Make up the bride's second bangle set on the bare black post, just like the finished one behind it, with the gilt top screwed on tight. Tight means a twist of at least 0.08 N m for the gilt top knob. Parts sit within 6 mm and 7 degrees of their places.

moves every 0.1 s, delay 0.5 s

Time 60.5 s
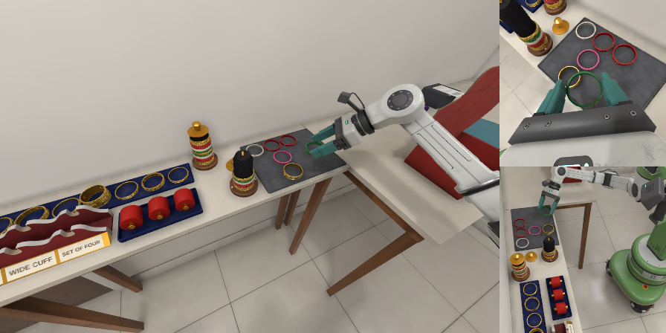C546 R548593364433571520529500596067e624578283

R449487483500506500500
R448490482500507500500
R449494483500507501500
R457497485500506501500
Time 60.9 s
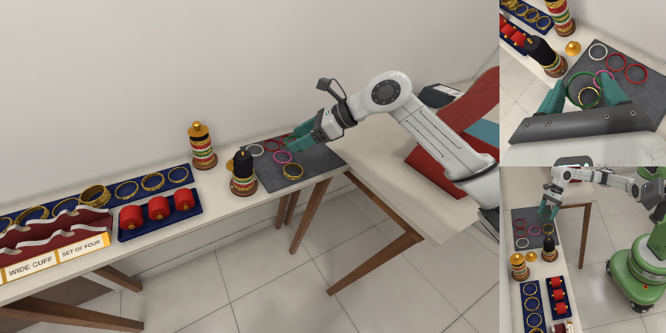C545 R531583359434571525535499594067e621574291

R468499489500504500500
R482500494500502500500
R494500498500501500500
hold
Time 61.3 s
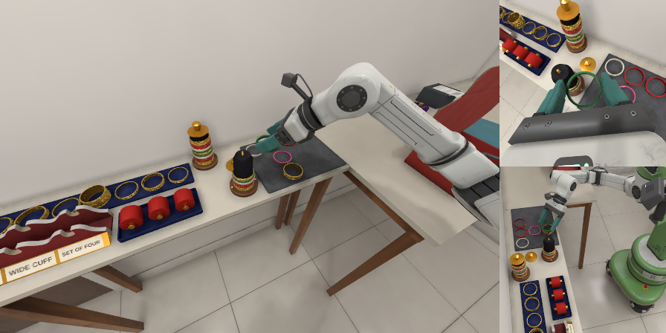C546 R507578350437571532545500589067e613570302

hold
R500510500
R500521499
R501530499
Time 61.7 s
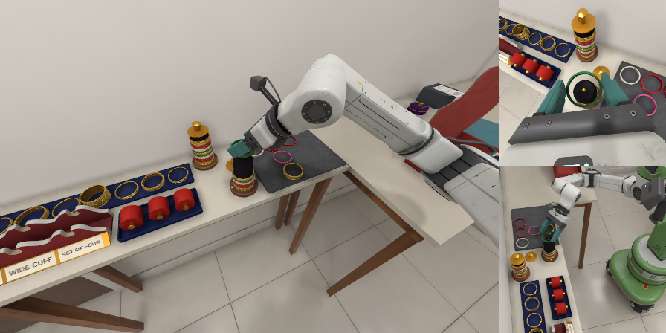C545 R492577346439571536550500586067e603566313

R501533500
R500534500
R500531500
R501521500e500515488
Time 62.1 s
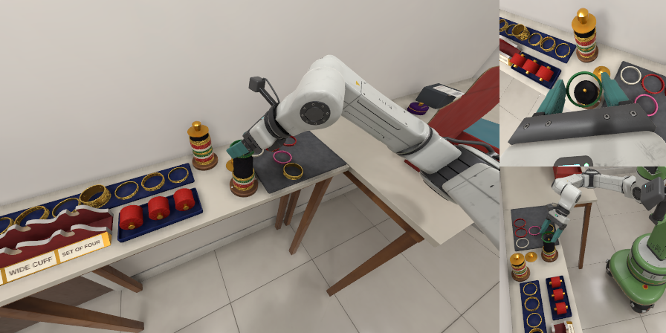C545 R492578346439571536551500586067e603567312

R501511500500500500511
hold
hold
hold
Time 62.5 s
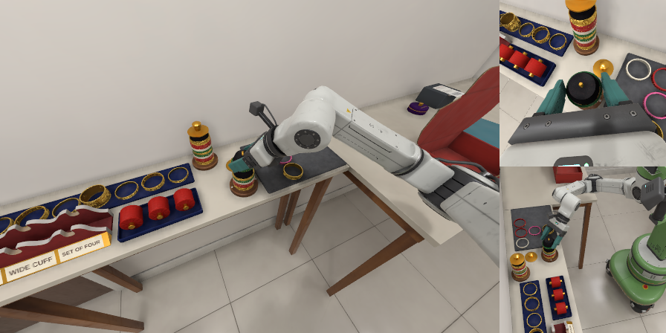C545 R492591346439571536551500586067e604576306

hold
hold
hold
hold
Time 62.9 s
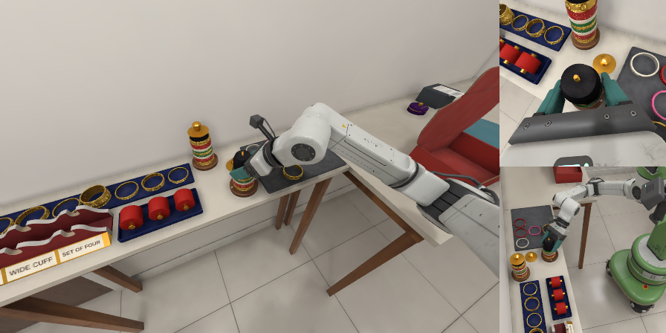C545 R492598346439571536551500586067e604580303

R500485500
R500469500
R500455501
R501450506500499500500
R504460521500496500500
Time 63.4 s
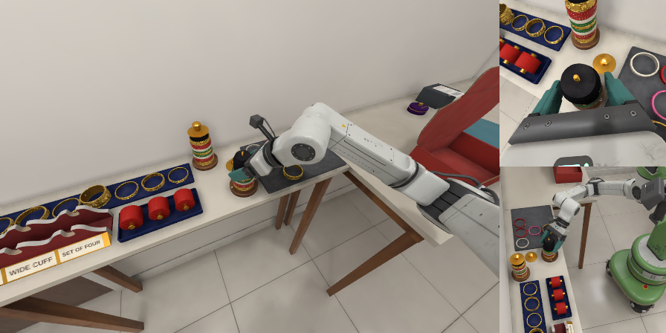C545 R492598346439571536551500586078e604580303

R508478537500493500500
R510501546500491500500
R510518547500491500500
R509532543500492501500
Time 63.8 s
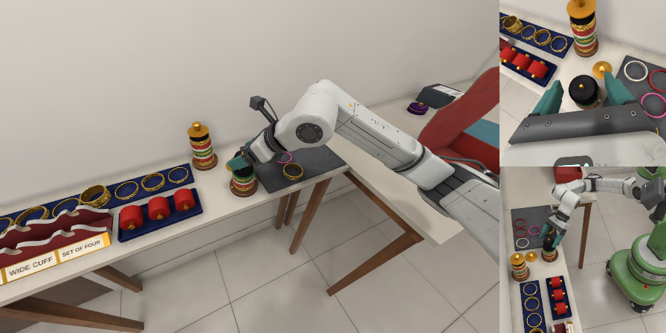C545 R492584346439571536550500586078e604574308

R509539538500493501500
R508542535500493500500
R508541534501494500500
R507535529501495500500
